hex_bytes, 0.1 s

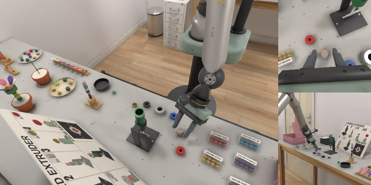R 104 575 318, -40 86 -33, -63 0 77, 44. Camera 611, -7 74 67, 100 9 0

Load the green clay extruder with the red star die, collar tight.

800800800800800800D3D
